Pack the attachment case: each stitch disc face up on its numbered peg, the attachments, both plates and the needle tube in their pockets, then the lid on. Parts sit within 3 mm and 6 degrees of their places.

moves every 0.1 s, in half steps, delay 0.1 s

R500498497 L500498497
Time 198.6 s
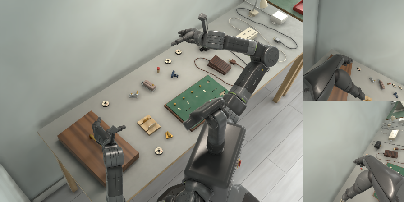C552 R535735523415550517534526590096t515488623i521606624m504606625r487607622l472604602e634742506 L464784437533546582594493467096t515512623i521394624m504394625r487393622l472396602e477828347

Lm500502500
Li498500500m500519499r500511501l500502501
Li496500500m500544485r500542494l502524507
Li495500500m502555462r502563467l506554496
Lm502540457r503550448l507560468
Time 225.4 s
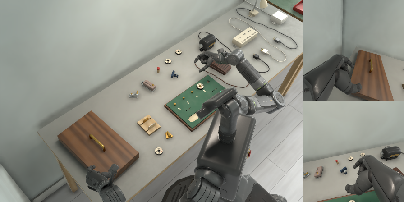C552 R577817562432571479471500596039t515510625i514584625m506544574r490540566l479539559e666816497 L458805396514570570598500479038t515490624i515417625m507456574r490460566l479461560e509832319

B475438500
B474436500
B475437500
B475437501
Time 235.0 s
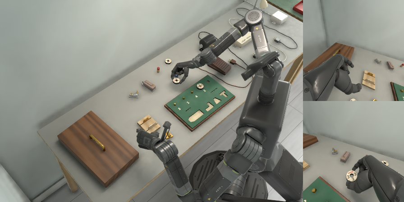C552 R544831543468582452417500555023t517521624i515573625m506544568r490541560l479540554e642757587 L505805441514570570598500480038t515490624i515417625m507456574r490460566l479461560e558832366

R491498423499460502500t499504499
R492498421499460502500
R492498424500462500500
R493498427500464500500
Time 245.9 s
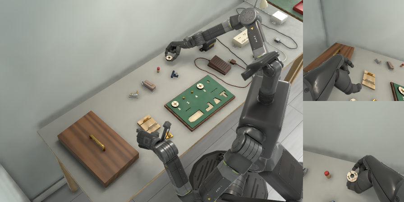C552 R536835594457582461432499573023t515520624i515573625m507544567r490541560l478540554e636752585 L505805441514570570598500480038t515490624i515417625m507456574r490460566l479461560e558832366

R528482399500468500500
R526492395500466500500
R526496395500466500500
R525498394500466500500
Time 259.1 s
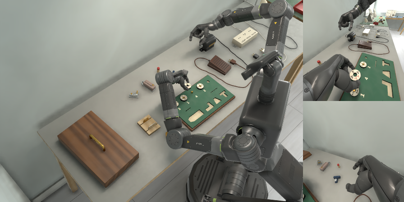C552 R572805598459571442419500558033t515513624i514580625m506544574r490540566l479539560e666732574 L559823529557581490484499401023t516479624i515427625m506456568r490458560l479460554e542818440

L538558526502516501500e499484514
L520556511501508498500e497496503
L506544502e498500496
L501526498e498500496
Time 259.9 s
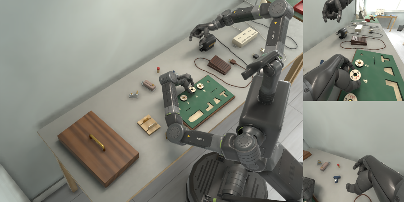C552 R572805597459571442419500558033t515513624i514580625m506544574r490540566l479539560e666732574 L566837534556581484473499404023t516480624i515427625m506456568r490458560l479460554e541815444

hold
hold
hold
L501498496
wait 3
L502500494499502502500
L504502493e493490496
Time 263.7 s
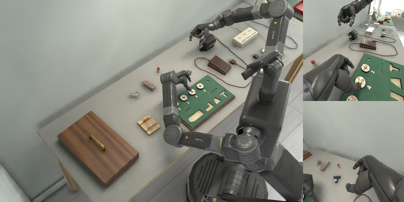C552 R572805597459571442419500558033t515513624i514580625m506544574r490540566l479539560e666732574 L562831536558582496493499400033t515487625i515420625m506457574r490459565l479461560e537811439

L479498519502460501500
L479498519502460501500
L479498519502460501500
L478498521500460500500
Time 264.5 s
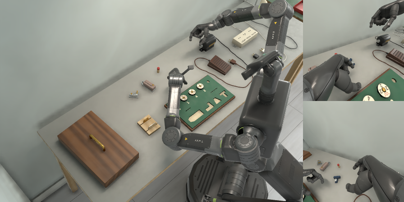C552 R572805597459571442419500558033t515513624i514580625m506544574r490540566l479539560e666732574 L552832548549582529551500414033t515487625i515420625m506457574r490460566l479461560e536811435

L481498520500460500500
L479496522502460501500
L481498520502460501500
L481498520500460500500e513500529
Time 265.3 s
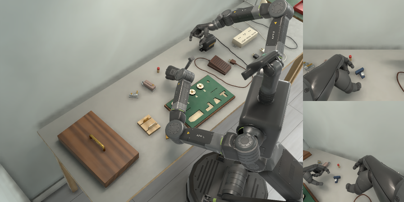C552 R572805597459571442419500558033t515513624i514580625m506544574r490540566l479539560e666732574 L543831558527582551588500453033t515487625i515420625m506457574r490460566l479461560e539810444

L490502512502476501500e503468525
L492508509500482500500e504474521
L496514505500488500500e503484515
L497514500e501492508
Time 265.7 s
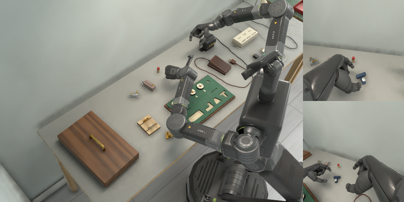C552 R572805597459571442419500558033t515513624i514580625m506544574r490540566l479539560e666732574 L541833561518582555595500468033t515487625i515420625m506457574r490460566l479461560e540804448

hold
hold
L503498497
hold
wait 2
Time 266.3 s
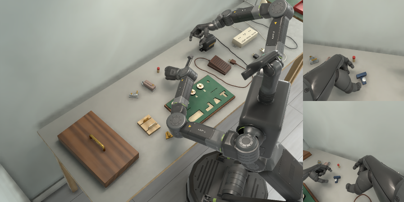C552 R572805597459571442419500558033t515513624i514580625m506544574r490540566l479539560e666732574 L540835561517582555595500469033t515487625i515420625m506457574r490460566l479461560e540803449

L505504507
L509510518500498500500e512490523
L513520526e516482531
L511524527499498502500e519490531
L511530522e521506528
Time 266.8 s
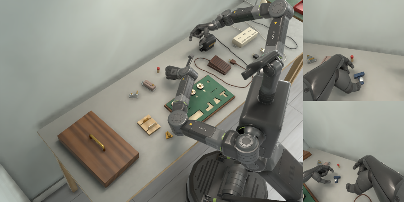C552 R572805597459571442419500558033t515513624i514580625m506544574r490540566l479539560e666731574 L542837564517582555595500470033t515487625i515420625m506457574r490460566l479461560e541802452

L507530516t500497500i500503500e519514521
L504524508t500496500l500500499
L503518503t501490499i501509499m500500498r500499498l500500498
L501506498t500498500i500502500m500500501r499500500l500499500
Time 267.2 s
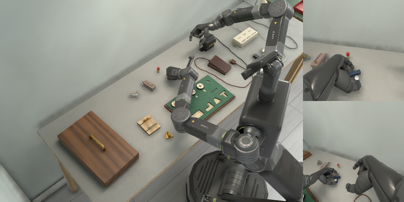C552 R572805597459571442419500558033t515513624i514580625m506544574r490540566l479539560e666732574 L543844568517582554596500470030t515485625i515422625m506457574r491460566l479461560e545804456

Lt500501500i500499500m500500501l500500501
L501498496m500500501r500500501l500500501
Lt500495500i500506500
Lt500489500i500512500
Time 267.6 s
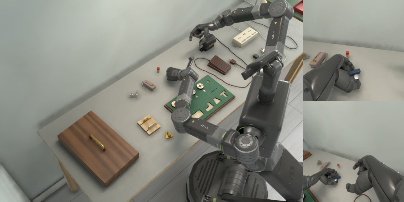C552 R572805597459571442419500558033t515513624i514580625m506544574r490540566l479539560e666732574 L543845569517582555596500470027t515482625i515424625m506457574r490460566l479461560e545804456

Lt500494499i500504500m500500499r500500499
Lt500489498i501509498m500500497r500500497l500500498
Lt501484496i502515496m500500497l501500497
Lt501484496i502516496m500500497r500500497
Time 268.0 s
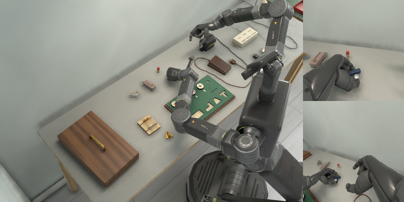C552 R572805597459571442419500558033t515513624i514580625m506544574r490540566l479539560e666732574 L544845568516582555596500470018t515476624i515430625m506457573r490460565l479461559e545805456

Lt501483496i502517496m500500497r500500497l501499497
L501496498m500500497r500500497
Lm500500497r500500497l500500498
Lm500500497r500500497l500500498
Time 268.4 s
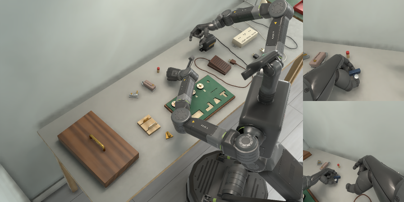C552 R572805597459571442419500558033t515513624i514580625m506544574r490540566l479539560e666732574 L543845568516582555596500470017t515475624i515431625m507456569r490460561l479460555e545805456

hold
Lt502482495m500500497r500499498l500499498
hold
hold
L500482497t502483496i503517495m500499498r499499499l500499499
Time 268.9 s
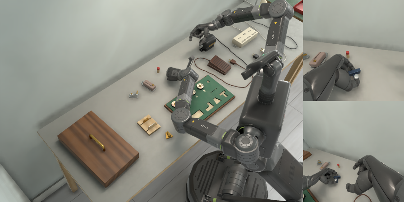C552 R572805597459571442419500558033t515513624i514580625m506544574r490540566l479539560e666732574 L544845569516582555596500470017t515475624i515430625m507456564r491459558l479460552e545804456

L504464495
L516444490500504500500
L535436479500508500500r500499499l500499499e481456492
L562446465500514500500e473450483
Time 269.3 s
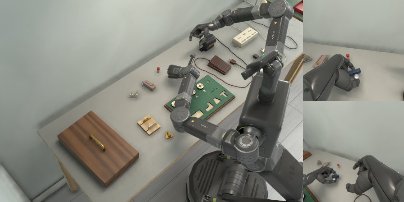C552 R572805597459571442419500558033t515513624i514580625m506544574r490540566l479539560e666732574 L545837567517582554595500469017t515476624i516431625m507455563r490458557l478459552e544802456

L586464452500520500500e475466477
L600486445498524499500e482494475
L601492443500524500500e488504480
L602498444500524500500e491508485
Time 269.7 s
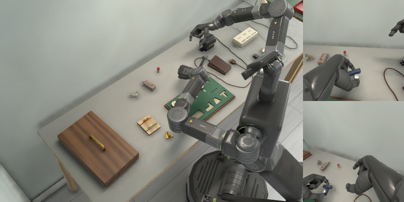C552 R572805597459571442418500558033t515513624i514580625m506544574r490540566l479539560e666731574 L560831559523582552591501458017t516476624i516431625m507455563r490458556l478458551e539796451

L604500446500524497500
L605500444498524499500
L605498444498524499500
L605498444500526500500
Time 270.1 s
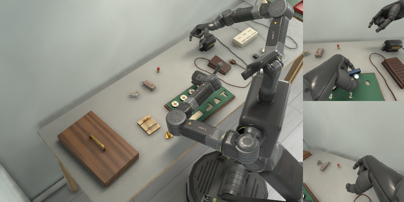C552 R572805597459571442419500558033t515513624i514580625m506544574r490540566l479539560e666732574 L583831547533582547582500443017t515476624i516431625m507455563r490458556l478458551e538798449

L601498446500524500500
L597500448500524500500e513510516
L586500454500520500500e514510517
L569512463498516499500e518528512
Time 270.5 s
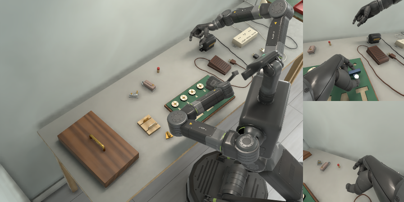C552 R572805597459571442418500558033t515513624i514580625m506544574r490540566l479539560e666732574 L604831536540582541571501430017t515476624i516431625m507455563r490458556l478458551e539801450

L550522474500512497500e522550502
L528526484e518552494
L509520492e514538493
L500512497e508520496
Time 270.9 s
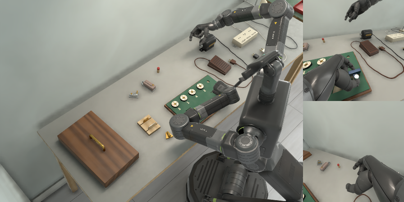C552 R572805597459571442419500558033t515513624i514580625m506544574r490540566l479539560e666732574 L612835531543582538566500425017t516476624i516431625m507455563r490458556l478458551e543809451

Le504508501
hold
hold
hold
L500502497499502502500e504508501
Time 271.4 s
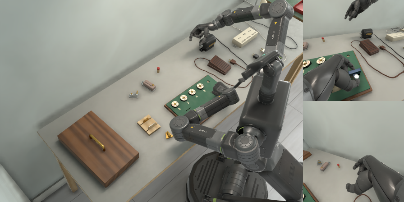C552 R572805597459571442419500558033t515513624i514580625m506544574r490540566l479539560e666732574 L612837531543582538566500425017t516476624i516431625m507455563r490458556l478458551e544812450

L498506496496502502500e508516499
L498508496e511524496
L500506497e511522496
L500506497
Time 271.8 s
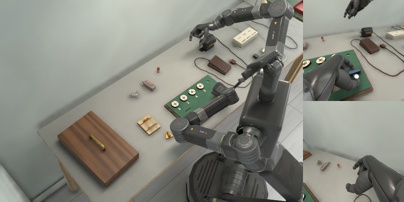C552 R572805597459571442419500558033t515513624i514580625m506544574r490540566l479539560e666732574 L612838531543583536566499425017t516476624i516431625m507455563r490458556l478458551e545815449

L500506497
L500506497e507514498
L501504498e511520496
hold
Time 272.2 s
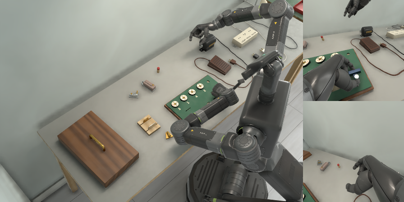C552 R572805597459571442419500558033t515513624i514580625m506544574r490540566l479539560e666732574 L612840531543583536566499425017t516476624i516431625m507455563r490458556l478458551e546817448

hold
hold
L500502497
L500504497t502486497i501512497
Lt500495499i500504499
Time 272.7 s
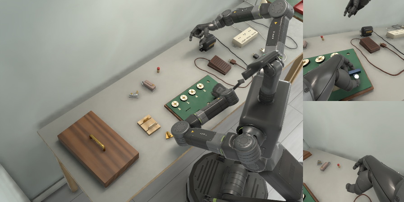C552 R572805597459571442419500558033t515513624i514580625m506544574r490540566l479539560e666732574 L612840531543583536566499425017t516476624i516431625m507455563r490458556l478458551e547819447

L501500498t500501500i500499500
Lt500501500
Lt500502500i501498500
Lt500502500i500498500
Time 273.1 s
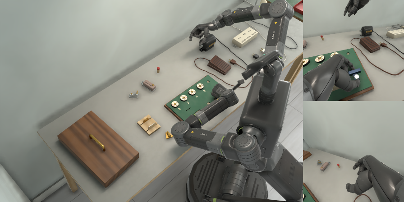C552 R572805597459571442419500558033t515513624i514580625m506544574r490540566l479539560e666732574 L612841531543583536566499425020t516478625i515430625m507455563r490458556l478458551e547819447

Lt500506500i500494500m500500502r500501501l500501501
Lt499507500i499494500m500501506r500503503l500500503
Li499494500r500501506l500501504
Lt499502499i499495500m500500506r500501505l501502506
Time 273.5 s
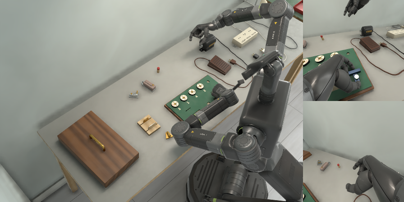C552 R572805597459571442419500558033t515513624i514580625m506544574r490540566l479539560e666732574 L612841531543583536566499425028t515483625i515424625m507456567r490460558l478458553e547820447

Lt500499500m500500506
L500500497r500500502l500500502
Lr500500502l500500502
Lr500500502
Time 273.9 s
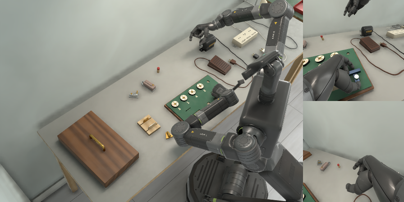C552 R572805597459571442419500558033t515513624i514580625m506544574r490540566l479539560e666732574 L612841531543583536566499425030t515483625i515421625m507456573r490460563l478460558e547820447

Lt500498500i500501501r500500503l501501502
Lt500494499i500506500m500500499r500500501l501501500
Lt500489498i501510499m500500497r500500497l500500497
Lt500502500i500501500m500500501r500500501l500501500
L501492498l500500501
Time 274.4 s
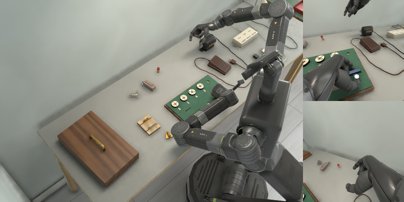C552 R572805597459571442419500558033t515513624i514580625m506544574r490540566l479539560e666732574 L612841531543583536566499425020t515477624i516428625m507456572r490460564l479461558e547820447

L501476498t499507501i499495501r500500502
L491460492i499497500
L474450481500502500500t500501500i500499500
L447454467502504501500
